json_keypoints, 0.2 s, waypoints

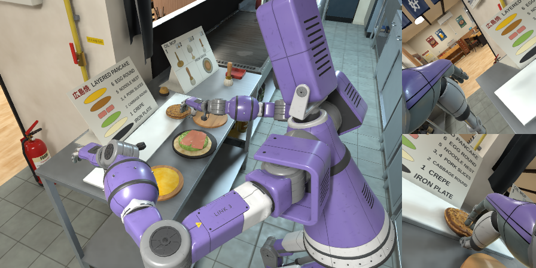R 701 -273 31, 53 -5 -85, 84 -8 53, 25, tips 15 27 125, 21 68 125, 4 67 126, -12 64 122. L 602 336 190, 34 0 -94, -94 0 -34, 96, tips 15 12 123, 21 -106 124, 4 -106 125, -13 -107 122. Base. Camera -31 699 824, 44 -67 -60, -83 -56 2
{"right": {"points": [637.9, -266.6, 132.9, 682.3, -271.3, 19.3, 720.3, -274.9, 43.2], "thumb": [15.4, 27.3, 124.7], "index": [20.7, 67.8, 125.4], "middle": [3.9, 66.8, 125.7], "ring": [-12.4, 64.4, 121.7]}, "left": {"points": [561.1, 336.2, 302.7, 547.3, 336.2, 170.2, 656.4, 335.7, 209.5], "thumb": [15.1, 12.0, 123.1], "index": [21.1, -105.7, 124.2], "middle": [4.0, -106.2, 125.3], "ring": [-12.5, -106.9, 121.5]}, "base": [0.0, 0.0, 0.000]}

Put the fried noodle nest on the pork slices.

{"right": {"points": [633.2, -265.9, 131.4, 689.1, -271.9, 23.9, 717.9, -274.7, 45.0], "thumb": [15.4, 32.2, 124.7], "index": [20.7, 62.8, 125.4], "middle": [3.9, 60.8, 125.7], "ring": [-12.4, 61.4, 121.7]}, "left": {"points": [561.2, 336.2, 302.7, 547.3, 336.2, 170.1, 656.4, 335.7, 209.5]}, "base": [0.0, 0.1, 0.000]}
